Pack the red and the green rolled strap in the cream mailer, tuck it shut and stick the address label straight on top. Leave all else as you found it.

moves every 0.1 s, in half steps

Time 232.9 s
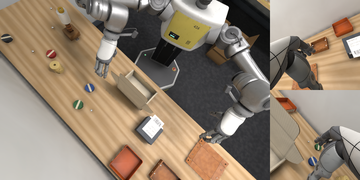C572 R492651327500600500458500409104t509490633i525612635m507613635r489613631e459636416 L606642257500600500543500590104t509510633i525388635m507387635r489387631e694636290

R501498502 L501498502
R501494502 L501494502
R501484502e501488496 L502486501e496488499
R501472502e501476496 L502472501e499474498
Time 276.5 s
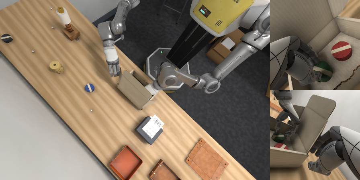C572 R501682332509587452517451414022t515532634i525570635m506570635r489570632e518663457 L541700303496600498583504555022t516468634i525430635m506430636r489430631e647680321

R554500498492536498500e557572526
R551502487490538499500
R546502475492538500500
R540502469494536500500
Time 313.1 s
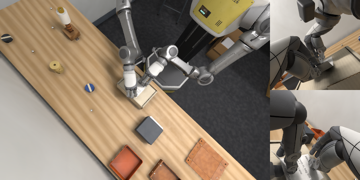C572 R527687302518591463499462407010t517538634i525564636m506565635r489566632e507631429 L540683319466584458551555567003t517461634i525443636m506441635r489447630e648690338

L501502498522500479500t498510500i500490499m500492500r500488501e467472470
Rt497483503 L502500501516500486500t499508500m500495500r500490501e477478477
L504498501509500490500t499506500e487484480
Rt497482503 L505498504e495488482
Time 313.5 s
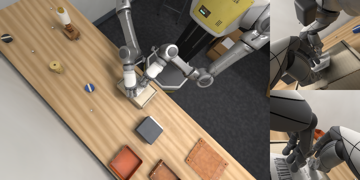C572 R527687302518591463499462407011t516538634i525564636m506565635r489566632e507631429 L540684319476592468556540572020t515469633i525434635m506433635r489434632e643685333

L505498505t499504501e499492487
L506496508e502498494
L508496508
L508496508t499504501
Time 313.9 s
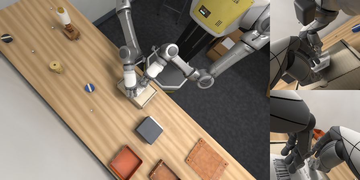C572 R527686302518591463499463407011t516537634i525564636m506565635r489566632e507631429 L541684320477592468557539572022t515472634i525433635m506433635r489433632e643685331

Rt497482503 L506498508t500498500
L508500508t501495500
L513498512t501494500
R497514503t497482502 L518496517t501495500
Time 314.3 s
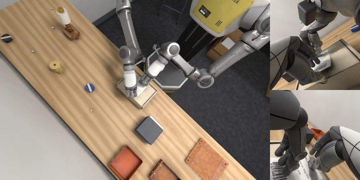C572 R527686302518591463499462407012t516537635i525564636m506565635r489566632e507631429 L543684322477592468557539572019t515468634i525433635m506433635r489433632e644686332

L514494516
hold
hold
L502500501
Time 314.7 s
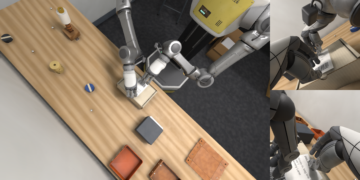C572 R527686302518591463499462407012t516537634i525564636m506565635r489566632e507631429 L545683324477592468557539572016t516465634i525433635m506433635r489433632e645686333

hold
Rt497483502 L513496491500502506500
L531492477499504518500e554510476
L550490460496506528500
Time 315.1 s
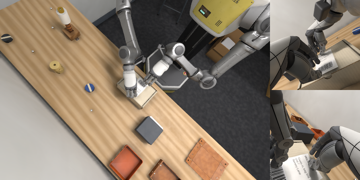C572 R527687302519591463499462407012t516537634i525564636m506565635r489566632e507631429 L548682321468589468554545571016t516465634i525433635m506433635r489433632e650688331

L562488448497508534500
R507514512 L553494442496506538500
R521514529 L529506433493500540500e596506483
R539514546 L506522441492498531500
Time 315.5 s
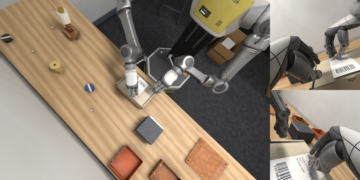C572 R530687305518591463499463407011t516537634i525564636m506565635r489566632e506632431 L556681308446577466542560568016t516465634i525433635m506433635r489433632e673690326

R551514557 L498532460494498521500
R553514562 L498534479497498512500
R552514566 L500530492
R524512554 L501524498
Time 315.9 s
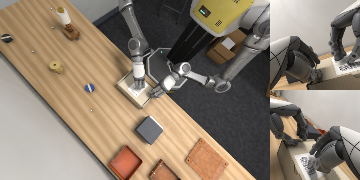C572 R539687318518591463499462407012t516536634i525564636m506565635r489566632e507640442 L555687305440572464537565567011t517461633i525433635m506433635r489433632e678692327

R481510530 Lt499503501
R451508497502500499500 Lt499507502
R441508467t497485503 Lt498509502
R442510447t498487503 Lt498511503
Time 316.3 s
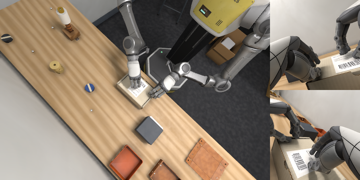C572 R531686315518591463499463407017t515532635i525564636m506565635r489566632e505635443 L555688305440572464537565567009t517458632i525433635m506433635r489433632e679692328

R442512440t498490502 Lt498513503
R459514439t499492501 Lt497514503
R492516438t499493501 Lt497515503
R528520450t499495501 Lt497516503
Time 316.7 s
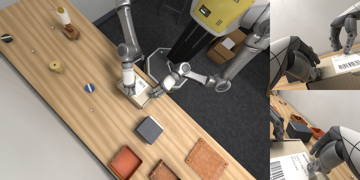C572 R526685303518592464499464407019t515529636i525564636m506565635r489566632e506628430 L555688305440572464537565567010t517459633i525433635m506433635r489433632e679692328

R553522467t500498501 Lt497517503
R563522497t500498500e517556498 Lt497518503
R565520528t499496500 Lt497519504
R563516550t499493501 Lt496520504
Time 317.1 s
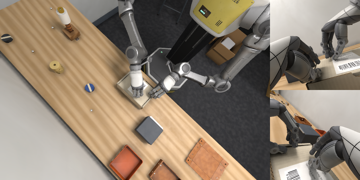C572 R537687305517592464499464407009t517540633i525564636m506565635r489566632e508636429 L555688305440571464537565567011t517461633i525433635m506433635r489433632e678692328

R558512560 Lt496521504
R550510553t498489502 Lt496522503
R537510539t498488502 Lt496523503
R524508525 Lt496523503
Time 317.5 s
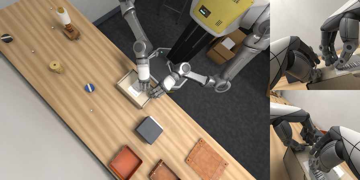C572 R546688314517591463499463407009t517540633i525564636m506565635r489566632e509644438 L555687304440571464537565567012t517461633i525433635m506433635r489433632e679692328

R511508511t498487503 Lt496524503
Lt496525503
Rt498487503 Lt496525503
Lt495526503
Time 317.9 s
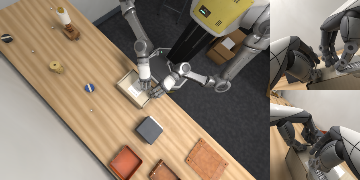C572 R547687315518591463499463407010t517539634i525564636m506565635r489566632e509644439 L555687304440571464537565567012t517462633i525433635m506433635r489433632e678692328

R501496502t497483502i500504500m500503500r500503500 L501500498t495531502i500496500m500496500r500496500
R501474502t496478502i500507500m500507500r500507500 L501478498t494536501i500492500m500493500r500492500e491492487
R492450508t496475501i500510500m500510500r500510500 L509454490t494540499i500490500m500490500r500490500e494484476
R474428520t498486499i500511500m500511500r500511500 L523434475t494536497i500489500m500489500r500489500e506478464
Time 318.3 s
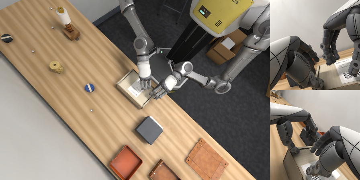C572 R545681316518591464499463407042t513515636i525573636m506574635r489574632e507640440 L556681302441572464537564567054t511495635i525424635m506424635r489424632e678691325

R453424535t500498499i500511500m500510500r500511500 L539426455i500492500m500491500r500491500e519472453
R436430545t501505499m500507500 L550430437t502489500i500495500e536464445
R429440547 L554440432t504477502e545462448
R433446542 L550446437t503478501e544462454
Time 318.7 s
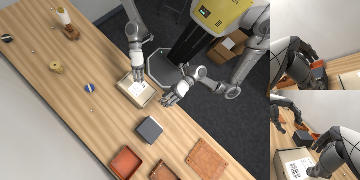C572 R532667324518591463499463407048t513518634i525582636m506582635r489583632e501622450 L566667290440572464538564567055t512489634i525418635m507417635r489417632e685684315

R445458535 L541458449e535468464
R462470525t500501500 L528470464
R479482515 L516482479t500498500
L508492494
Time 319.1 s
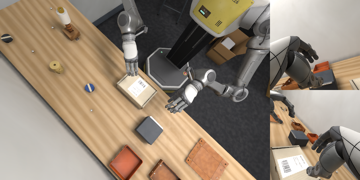C572 R524661329518591463499463407047t513519634i525582636m506583635r489583632e500611456 L571662283441572464538564567048t513481634i525417635m507417635r489416632e690678309

hold
L502500501
hold
hold
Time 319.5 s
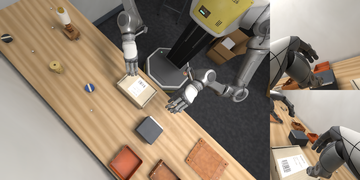C572 R524661329518591464499463407047t513519634i525582636m506583635r489583632e500610456 L571662283441572464537564567048t513481634i525417635m507417635r489416632e691678309

hold
hold
hold
hold
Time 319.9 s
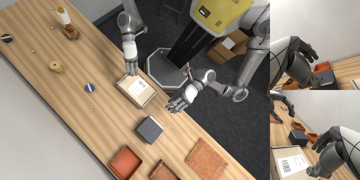C572 R524661329518591464499463407047t513519634i525582636m506583635r489583632e500610456 L571662283441572464537564567048t513481634i525417635m507417635r489416632e691678309

done
